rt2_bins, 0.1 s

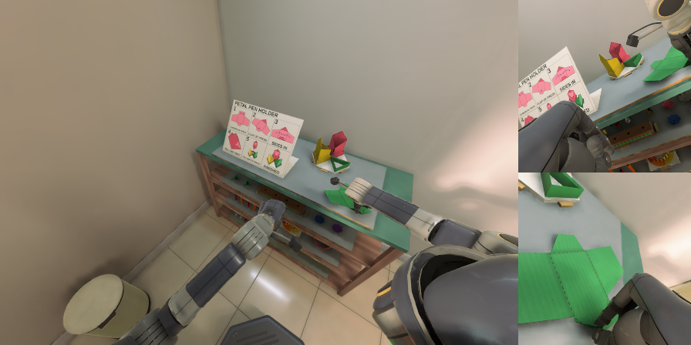R 435 -539 31, -12 -10 -99, 45 -89 4, 0, tips 15 34 124, 18 45 124, 6 45 63, -10 43 56, -22 42 51. L 425 -172 114, 22 -26 -94, -77 54 -33, 0, tips 21 -44 80, 17 -48 125, 6 -43 75, -10 -40 66, -22 -39 59. Base. Camera 113 -22 674, 70 -17 -70, -23 -97 0

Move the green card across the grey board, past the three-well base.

0 128 128 128 128 128 128 255 127 124 129 127 132 129 128 128 128 128 128 128 128 128 128 128 128 128 128 128 128 255 128 128 128 128 128 128 128 128 128 128 128 128 128 128 128 128 128 128
